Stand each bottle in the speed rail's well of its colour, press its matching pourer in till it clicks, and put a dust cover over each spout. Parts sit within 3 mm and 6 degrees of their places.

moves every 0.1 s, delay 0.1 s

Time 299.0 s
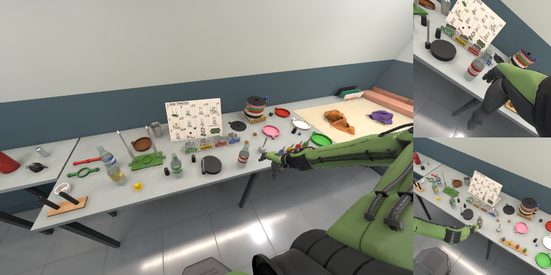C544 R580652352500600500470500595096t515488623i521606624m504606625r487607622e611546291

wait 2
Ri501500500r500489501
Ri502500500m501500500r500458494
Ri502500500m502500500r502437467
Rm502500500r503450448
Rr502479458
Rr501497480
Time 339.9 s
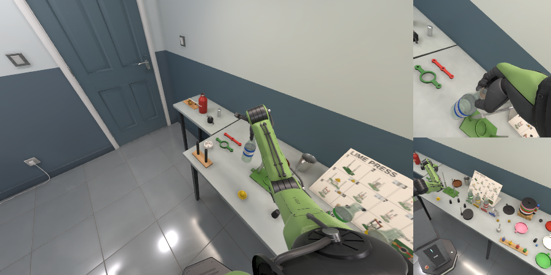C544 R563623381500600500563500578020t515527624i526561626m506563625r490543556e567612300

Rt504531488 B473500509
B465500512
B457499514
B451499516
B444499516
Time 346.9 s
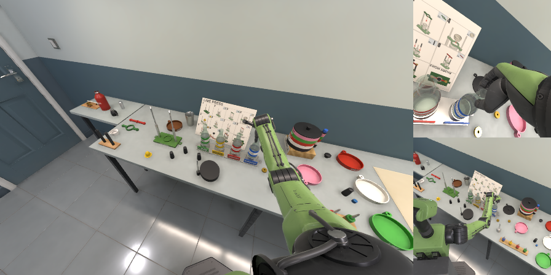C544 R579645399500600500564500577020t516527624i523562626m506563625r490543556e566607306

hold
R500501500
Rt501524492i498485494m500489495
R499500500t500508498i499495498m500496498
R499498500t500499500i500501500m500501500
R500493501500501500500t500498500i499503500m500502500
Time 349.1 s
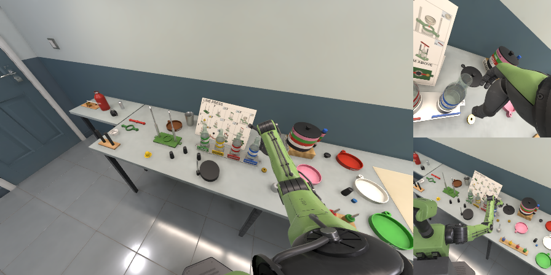C544 R587648388500600500577500564056t515511624i523582625m506582625r490540566e573611299

B500500460
R502500499 B500500449
B500500439
B500500433
B500500428
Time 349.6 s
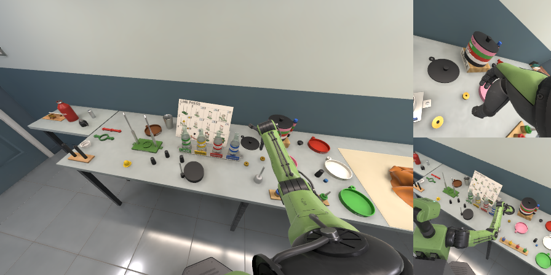C544 R587648388500600500577500563056t515511624i523582625m506582625r490540566e571611300

R500500499500500500500 B500500426
B500500426
B500500430
R500499500 B500500436
B500500444
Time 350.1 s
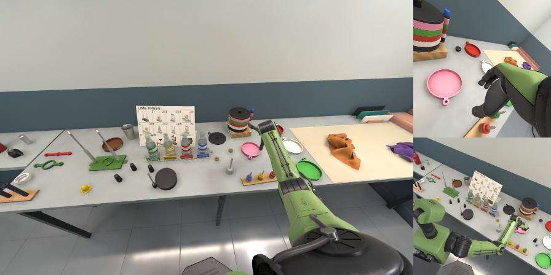C544 R587648388500600500577500563056t515511624i523582625m506582625r490540566e571611300

R499499500 B500500454
B500500466
R499500500 B500500479
R498500500
hold
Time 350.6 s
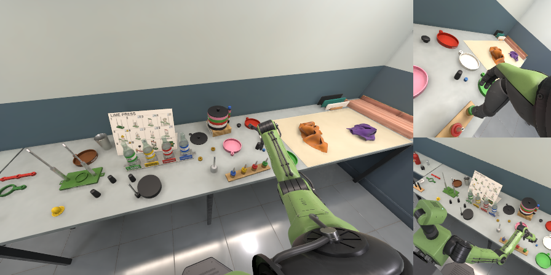C544 R587648389500600500577500564056t515511624i523582625m506582625r490540566e573610299

hold
hold
R500499500
hold
hold
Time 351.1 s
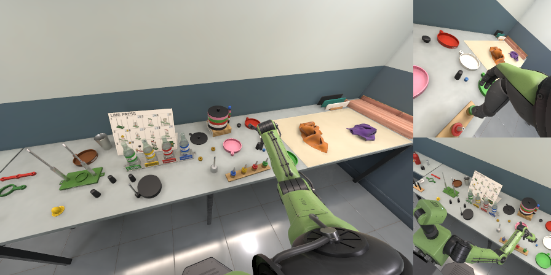C544 R587648389500600500577500564056t515511624i523582625m506582625r490540566e573610299

R499501499
R496506495
R493512490500499500500
R490519485500498500500
R487524482500496500500
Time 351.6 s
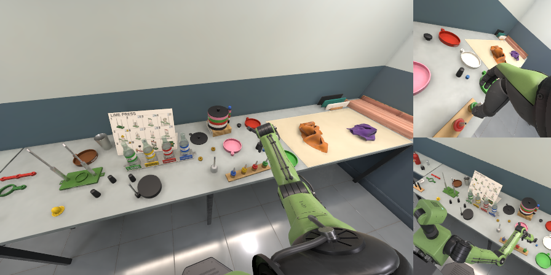C544 R585651386500600500577500564056t515511624i523582625m506582625r490540566e574612297

R486525481500495500500
R487523483500495500500
R490518487500496500500
R493512491500497500500
R496506496500498500500
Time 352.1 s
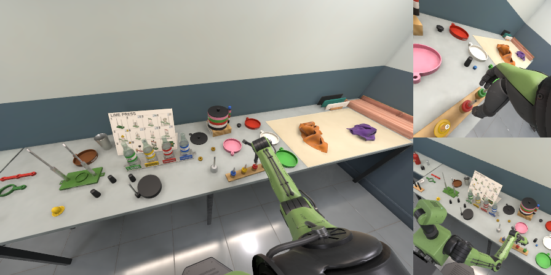C544 R579663377500600500571500570056t515511624i523582625m506582625r490540566e574620286

R498502499
hold
hold
R500507500500499500500t500505500i500496500m500496500
R500515500500497500500i500495500m500495500
R500523499500495500500t500505500i500495500m500495500
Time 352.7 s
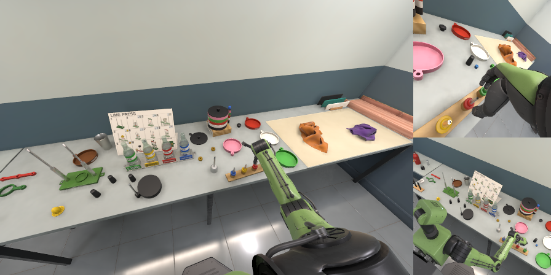C544 R578665376500600500570500572054t515512624i523581625m506581625r490540566e574621285

R500527500500494500500t500504500i500496500m500495500
R500528500500493500500t500504500i500496500m500495500
R500525500500494500500t500504500i500496500m500495500
R500519499500496500500t500504500i500496500m500495500
R500512500500497500500t500504500i501496500m500495500
